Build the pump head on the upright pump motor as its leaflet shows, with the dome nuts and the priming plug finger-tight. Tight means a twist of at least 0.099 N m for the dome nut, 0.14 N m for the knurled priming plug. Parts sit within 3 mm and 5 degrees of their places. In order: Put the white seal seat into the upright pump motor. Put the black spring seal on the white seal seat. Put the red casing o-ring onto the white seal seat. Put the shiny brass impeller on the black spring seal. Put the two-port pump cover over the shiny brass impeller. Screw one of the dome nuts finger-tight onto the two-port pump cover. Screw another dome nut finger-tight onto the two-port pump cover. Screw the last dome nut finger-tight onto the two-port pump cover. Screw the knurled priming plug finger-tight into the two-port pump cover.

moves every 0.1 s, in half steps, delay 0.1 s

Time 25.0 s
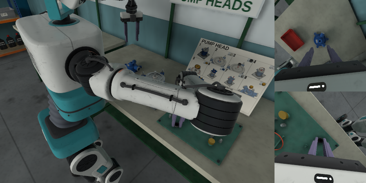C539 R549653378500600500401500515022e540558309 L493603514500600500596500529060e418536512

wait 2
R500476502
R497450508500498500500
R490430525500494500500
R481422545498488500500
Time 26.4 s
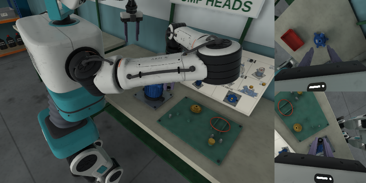C539 R537614409500600499401500485022e546539337 L493603514500600500596500529060e418536512

R464462590500480500500e494466592
R464474590500480500500e490476591
R466488580502486500500
R473498566502492500500
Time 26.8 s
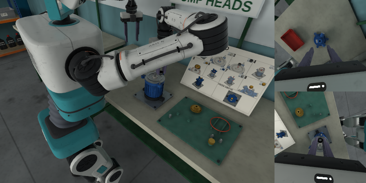C539 R529607428500600499404500470022e544533357 L493603514500600500596500529060e418537512

R483512543
R493522520
R500516506
R500506502
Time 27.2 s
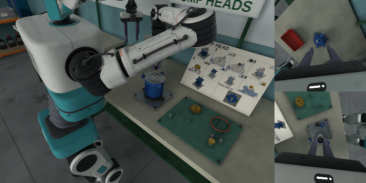C539 R526610436500600499405500469022e543534363 L493603514500600500596500529060e418536512

hold
hold
hold
R500502498
R500504496500502500500
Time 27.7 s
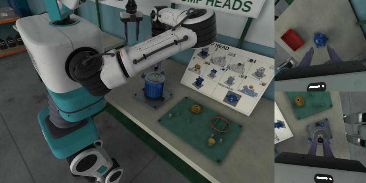C539 R526610436500600500405500469022e543535363 L493603514500600500596500529060e418536512

R500508498500516500500
R500508500500530500500
R500506500500536500500
R500504500502538500500
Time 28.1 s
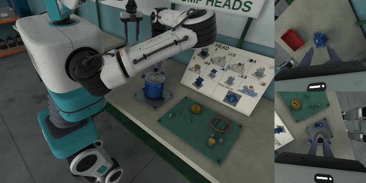C539 R526612435500600500401500487022e543535363 L493603514500600500596500529060e418536512

R500504500502538500500
R500504500500538500500
R500504500500538500500
R500504500500538500500
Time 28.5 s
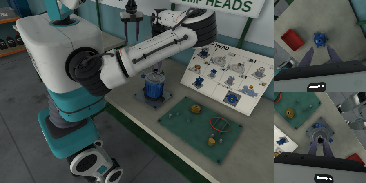C539 R526613435500600500401500516022e543534363 L493603514500600500596500529060e418536512

R500504500500538500500e496490502
R500506500500534500500
R500508500500522500500
R500510500
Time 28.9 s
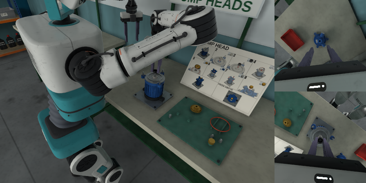C539 R526614435500600500408500539022e542533363 L493603514500600500596500529060e418536512

R500512500
R500512500
R500512500
R500510500
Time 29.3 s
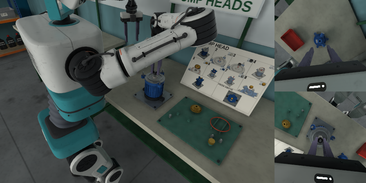C539 R526617435500600500408500539022e543534364 L493603514500600500596500529060e418536512

R500510500
R500512500
R500512500
R500510500
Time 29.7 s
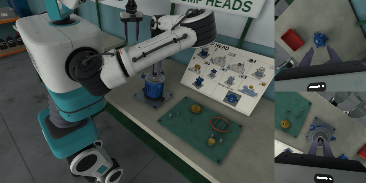C539 R526619435500600500408500539022e543535364 L493603514500600500596500529060e418536512

R500508500
hold
hold
R500502500500500500510
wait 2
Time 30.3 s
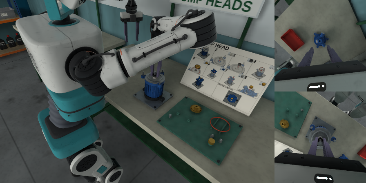C539 R526620435500600500408500539022e543535364 L493603514500600500596500529060e418536512

hold
hold
hold
R500488500
R502466500
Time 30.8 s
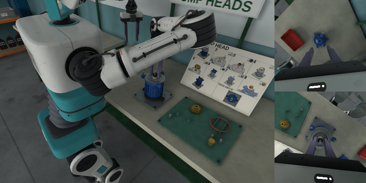C539 R526620435500600500408500539032e543535364 L493603514500600500596500529060e418536512

R504448498
R511442493500498500500
R527456484500494500500
R548482473500488500500
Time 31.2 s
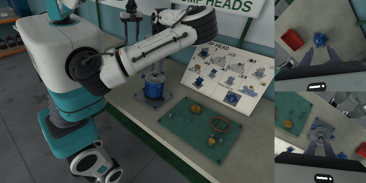C539 R528609434500600501407500538032e542532360 L493603514500600500596500529060e418536512

R567508463498482500487e511512457
R575522455498472500500e513520453
R579528453500466500500e513526453
R579530453500466500500
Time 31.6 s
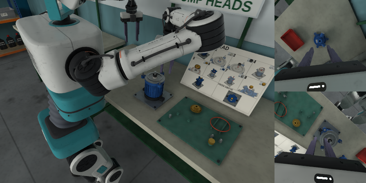C539 R542611426500600500402500522032e545536350 L493603514500600500596500529060e418536512

R577532455500466500500
R577530455498464498500
R577532455498464498500
R577532455500466498500
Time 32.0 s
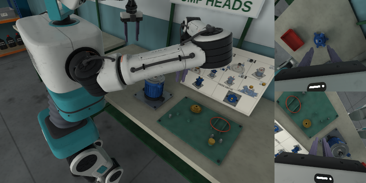C539 R559618416500600500400500495019e547542342 L493603514500600500596500529060e418537512

R577532455500466498500
R577530455500464500500
R577530455500464500500
R577530455500464498500e503516492
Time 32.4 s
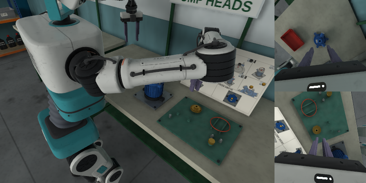C539 R576625406499600500405499469019e548548337 L493603514500600500596500529060e418537512

R577532455500464498500
R577530457500464498500
R577532455500466498500
R579534455500468498500
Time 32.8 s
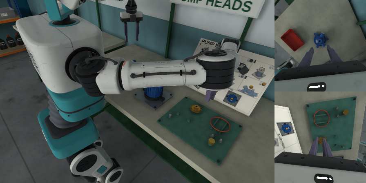C539 R593631396499600500416500445019e549553337 L493603514500600500596500529060e418537512

R575538457498474498500
R567540463498482498500
R548540475500490498500
R523538488
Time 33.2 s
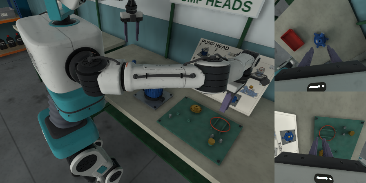C539 R608640387499600500427500432019e550560343 L493603514500600500596500529060e418537512

R506528496
R502514500
hold
hold
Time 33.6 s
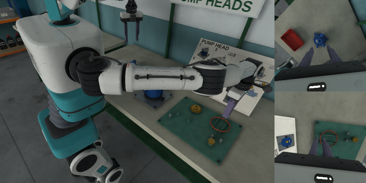C539 R610645386500600500427500432019e550562344 L493603514500600500596500529060e418537512

hold
R500518500
R500536500
R500540500
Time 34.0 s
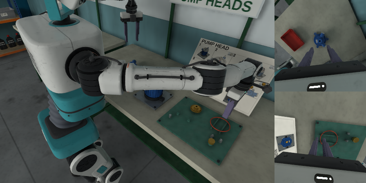C539 R610648386500600500427500432019e550564345 L493603514500600500596500529060e418537512

R500530500
R500516500
hold
hold
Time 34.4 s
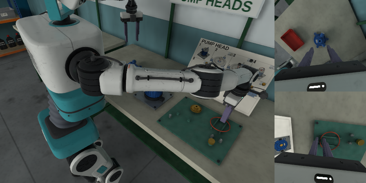C539 R610653386500600500427500432019e550566346 L493603514500600500596500529060e418537512

R500498500500500500481
hold
hold
hold
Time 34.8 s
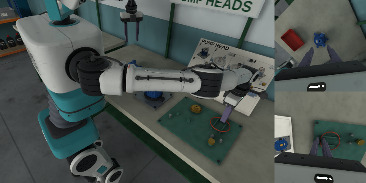C539 R610653387500600500427500432005e550566346 L493603514500600500596500529060e418537512

hold
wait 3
R500478500
R496454504
R477438514500496500500
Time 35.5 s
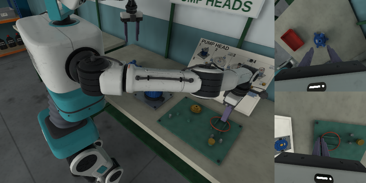C539 R610650387500600500427500432004e550563344 L494603514500600500596500529060e418537512

R456434529500490500500e500452476
R441438540498482500500
R429446547498474502500
R424452551500470502500
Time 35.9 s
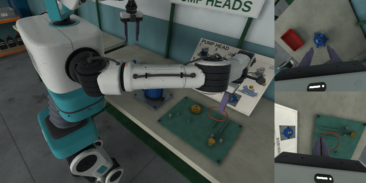C539 R600636394501600500434501424004e549554339 L493603514500600500596500529060e418537512

R422452555500470502500
R422452555500470502500
R422454555500468502500
R422456553500468502500
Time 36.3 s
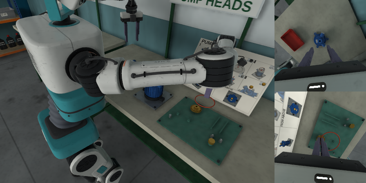C539 R583625405501600500454500411004e548549339 L493603514500600500596500529060e418537512

R422456553500468502500
R422456555500468502500e496472528
R420458556500468502500e495472536
R420466556500468502500e495478540
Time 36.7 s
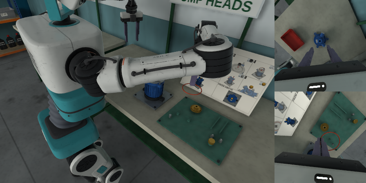C539 R566616417501600500477500403004e547543345 L493603514500600500596500529060e418536512

R418472556500468502500e493478544
R416480556500468500500
R416486558500470500500
R414490560502470502500
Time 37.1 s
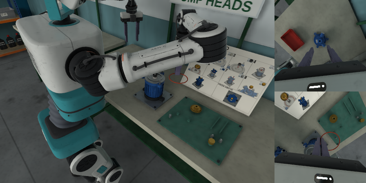C539 R548610429501600499501499400004e546539356 L493603514500600500596500529060e418536512

R414492558502472502500
R420498555500478500500
R428504549500484500500
R447518538
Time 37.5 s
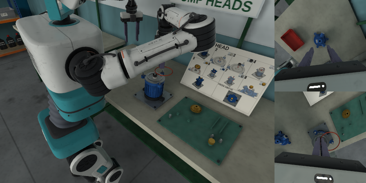C539 R530609442501600499519499402004e542538370 L493603514500600500596500529060e418536512

R466530524
R485534511e497508514
R496532504
R500520500500498500500
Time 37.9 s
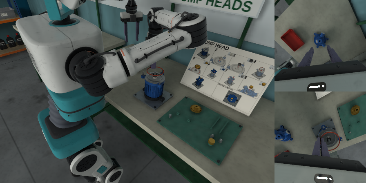C539 R524615446500600500521500402004e541540374 L493603514500600500596500529060e418537512

hold
hold
hold
R500504500512500505500
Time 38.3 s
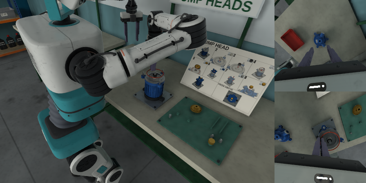C539 R524617446500600500522500402004e542541374 L493603514500600500596500529060e418537512

R502512500520500507500
R502518498516500505500
R500518500506500504500
R500512500502500502500
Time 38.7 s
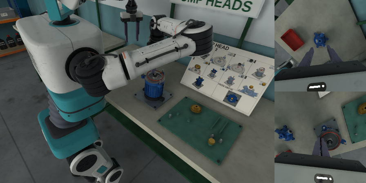C539 R524620446496599510522510403004e545544367 L493603514500600500596500529060e418537512

hold
hold
R500500500
R500500500500500500510
hold
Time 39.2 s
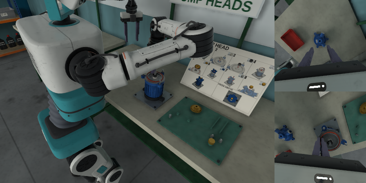C539 R524621446496599510522511403004e545544367 L493603514500600500596500529060e418537512

R500500500
hold
R500496500
R502476500
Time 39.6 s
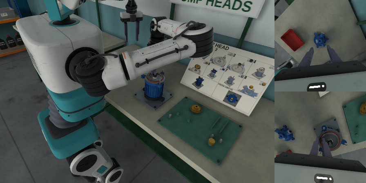C539 R524621446496599510522511403014e545544367 L493603514500600500596500529060e418537512

R504454498
R513444491
R525450480498500500522
R547470465496498498500
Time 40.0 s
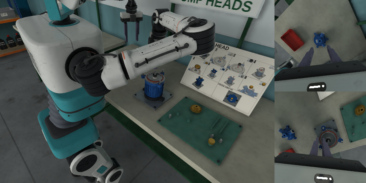C539 R527610444496599510522511403014e545540363 L493603514500600500596500529060e418537512

R566492452496496498500
R578508443496496500500e510504447
R582518440496496500500e510510447
R580524442496496498500
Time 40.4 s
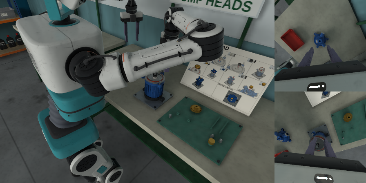C539 R543610432497600508525508403036e547541352 L493603514500600500596500529060e418536512

R578532441494496498500
R578542443494496498500
R574550445494496498500
R570556447494498496500
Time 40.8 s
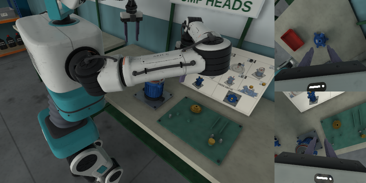C539 R559619420498600504528504404036e548547343 L493603514500600500596500529060e418536512

R568560451496498496500
R568562451496496498500
R566562452496496498500e501520486
R555560460
